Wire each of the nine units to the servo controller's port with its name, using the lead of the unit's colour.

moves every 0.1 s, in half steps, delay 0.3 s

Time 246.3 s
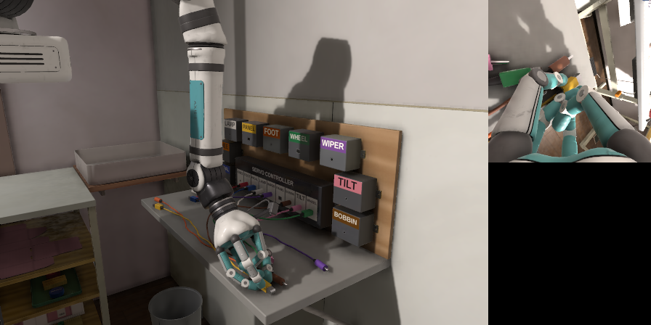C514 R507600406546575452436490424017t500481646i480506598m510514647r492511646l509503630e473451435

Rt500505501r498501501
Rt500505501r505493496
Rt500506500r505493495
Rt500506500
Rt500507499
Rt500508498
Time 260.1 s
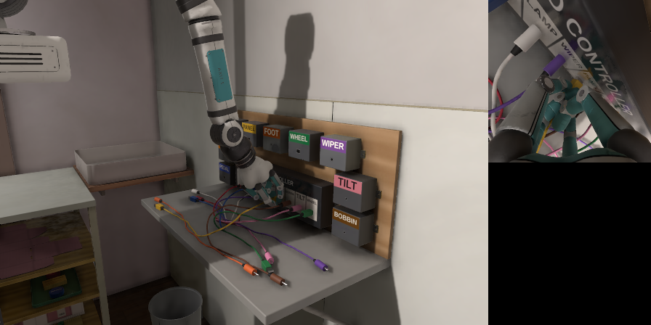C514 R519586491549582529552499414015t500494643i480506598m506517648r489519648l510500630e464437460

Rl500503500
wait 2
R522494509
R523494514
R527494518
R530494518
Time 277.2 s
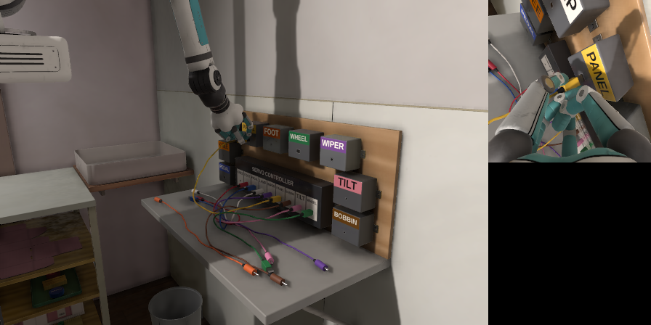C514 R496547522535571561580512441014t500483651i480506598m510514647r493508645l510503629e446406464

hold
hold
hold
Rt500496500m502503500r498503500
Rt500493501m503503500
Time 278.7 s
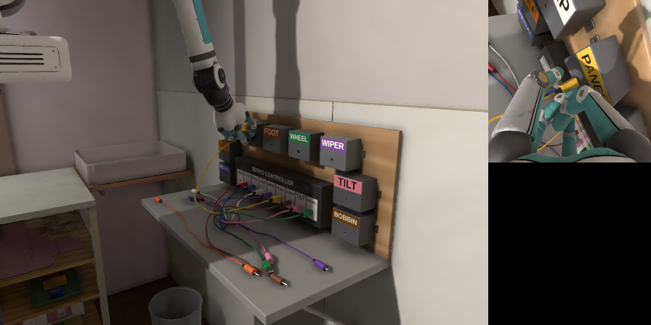C514 R498547523533573559579513440027t500474652i480506598m511516646r489515644l510503629e446406464

R501496499499502499500m504501501
R500498500493514498500m504500501
R496500501489526499500
R491500502486530499500m502501501
R490500501486528499500m499501500
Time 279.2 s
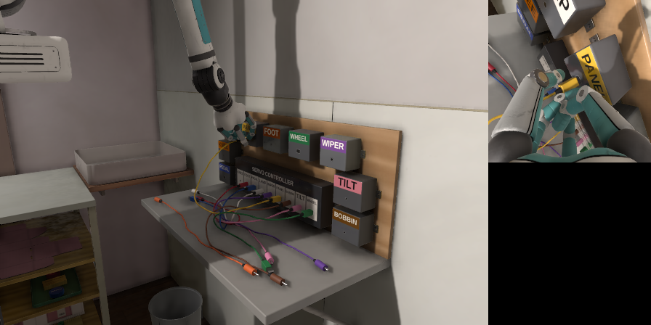C514 R498547523536574556576511436029t500475651i480506598m512516647r487517645l510503629e445405466

R492500500489526499500t500504498r501500501
R494500497489526499500t500506497m498500499r501499501
R494500497489524499500
R494500500t500503497
R497500497497506500500r501500501
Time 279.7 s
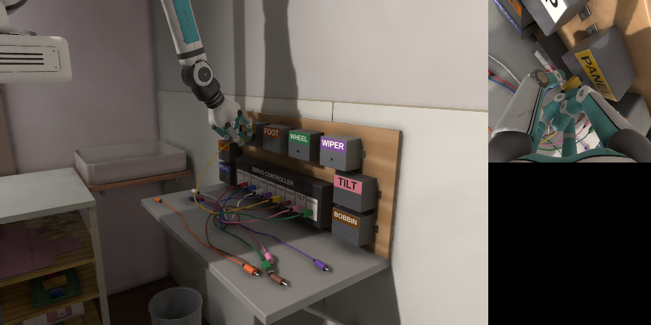C514 R497547523548580536557502418027t500478649i480506598m513517647r487517646l509503629e438403473

R500498494500502500500t500501499
hold
hold
Rt500504501m498497500r502497500
Rt500510496r504493496
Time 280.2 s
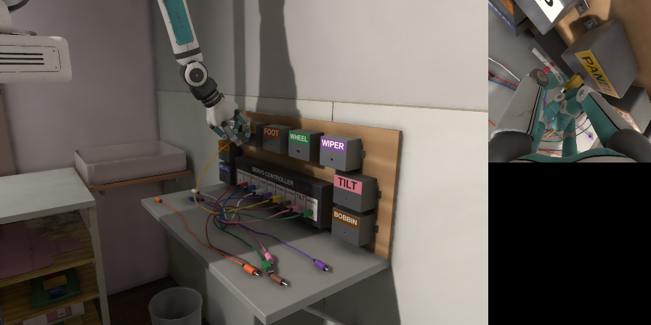C514 R496548523550581531552500415024t500481647i480506598m512517647r488517647l510503629e436404474

Rt500513493m498497500r504493496
Rt500515491m498497500r505493496
Rt500515490r504493496
Rt500514490m498497500
R500498497t500514490
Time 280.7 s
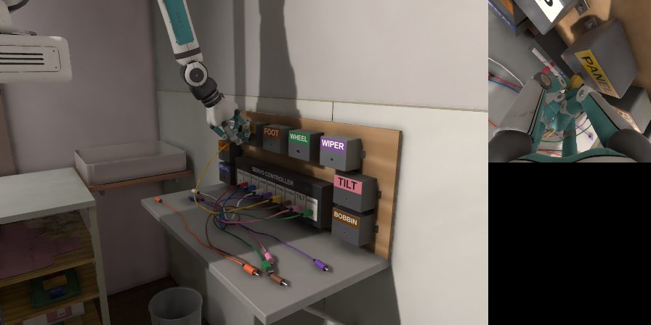C514 R496548523550581531552500415015t500488645i480506598m511515647r491514645l510503629e436404474

Rt500513493m499496500
Rt500512494
Rm499495499r503493496
hold
hold
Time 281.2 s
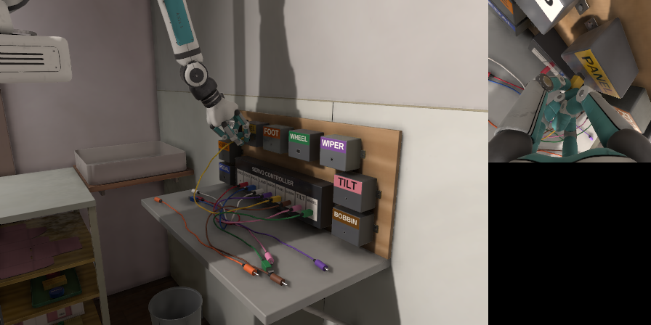C514 R496548523550581530552500415015t500490645i480506598m510515649r491515645l510503629e436404475

hold
R500498500
R503496503
R507496505
R510496508
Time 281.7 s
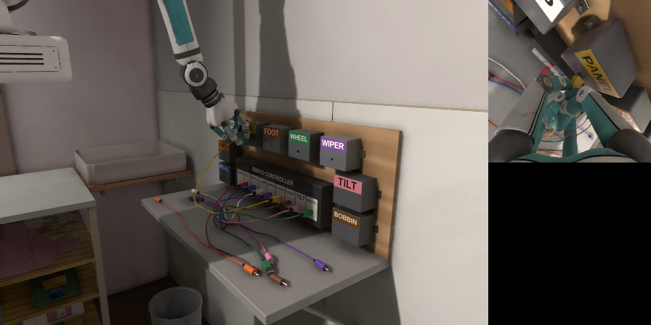C514 R496548523550581530552500415015t500490645i480506598m511515650r491516646l509503629e436404475

R514496509
R515496511m501494498
R519496512
R521496514
hold
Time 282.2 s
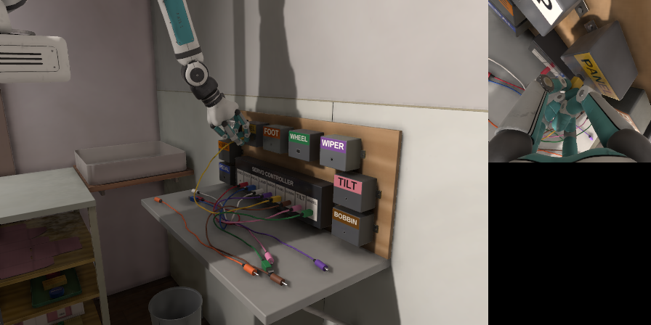C514 R496548524550581530552500415015t500491645i480506598m509516649r490516646l510503629e436404475

hold
Rt500510496m497492498r505493500
Rt500521486m492484490r507489495
Rr507489495
hold
R518496508
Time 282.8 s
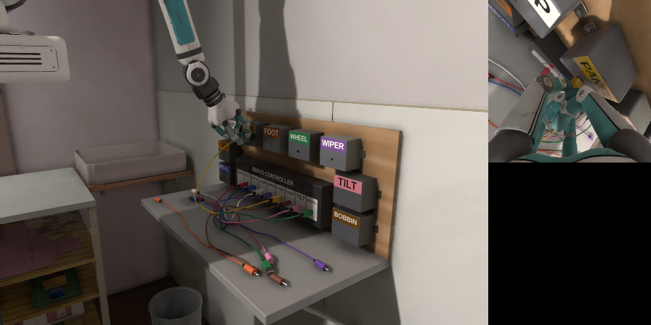C514 R497548525550582530552500415015t500491646i480506598m508516649r489516647l510503629e436404475

hold
hold
hold
hold
R521496511
R525496515
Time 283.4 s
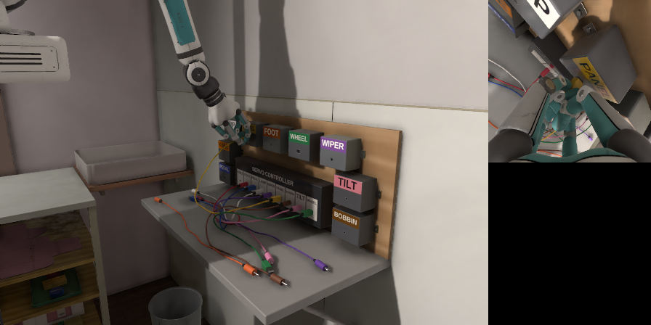C514 R497548525549582530552500415014t500491645i480506598m506516648r489516647l509503629e436404475

R529494517
R529494517
hold
R526494514
hold
hold
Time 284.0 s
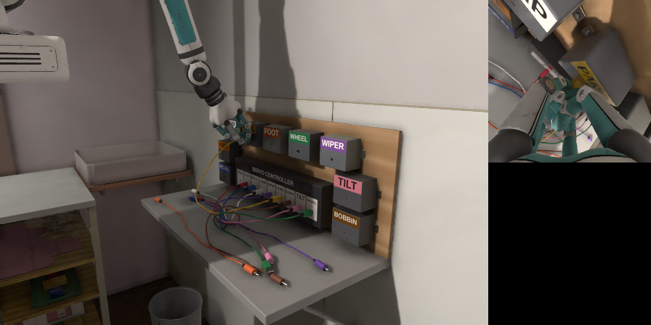C514 R498548526549582530552499415014t500492645i480506598m505516647r489517647l510503629e437405475

R518496508
R510496502
R503496497
R497496494
R497496494
R496496493
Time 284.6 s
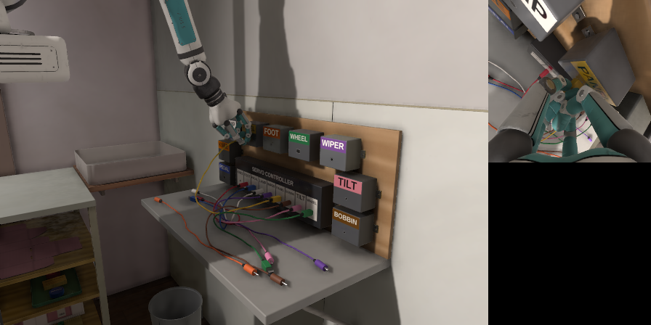C514 R498548525550581530552500415014t500492645i480506598m506516648r490516647l510503629e436404475

hold
hold
Rt500506494m503496498r501494499
Rt500485502m506494497r501490499
Rm508492497r499489499
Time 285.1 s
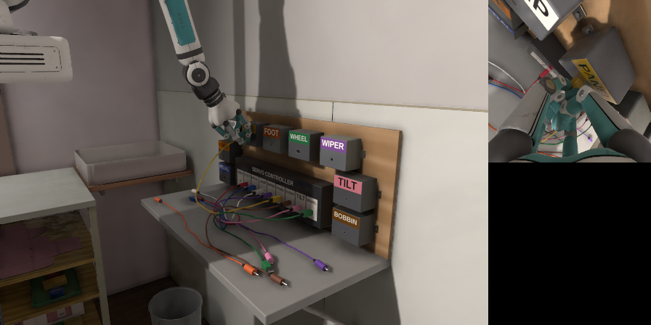C514 R497548525550581531552500415014t500491646i480506598m507516648r491516647l510503629e436404475

Rt500485502m507490496r498488499
Rt500493499m504490495r499486496
Rt500501498m499492496r501486494
Rt500504499m493495498r501488494
hold
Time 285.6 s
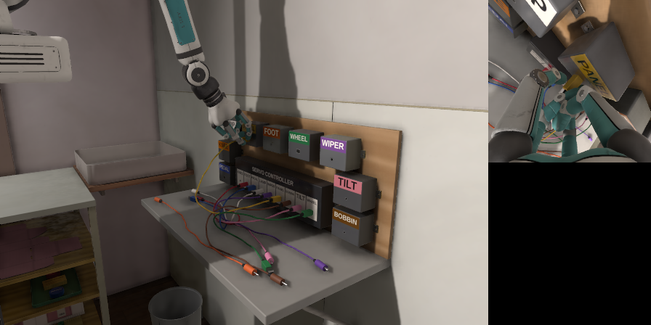C514 R497547524550581530552500414023t500476647i480506598m515512646r490512649l510503629e436404475

hold
Rm494505501r503502498
Rt500501500m491508501r503506498
Rm490509501r504508499
R496498498m490506499r504503497
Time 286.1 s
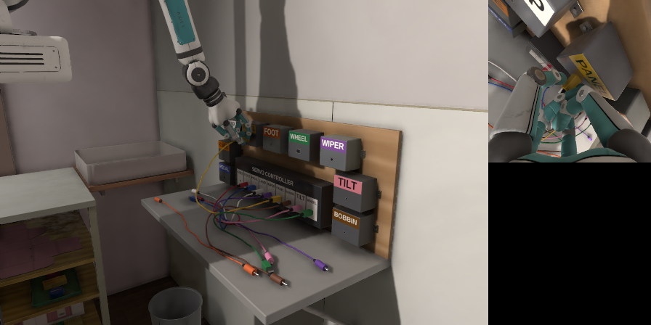C514 R498547524551581530552500414019t500479646i480506598m513510646r489510648l509503629e436404475

R501488489m500499499r504497497
R501476477m504495499r502494498
R495470474500504500500m505494499r501494499
Rr500496501
R496494496r499498501
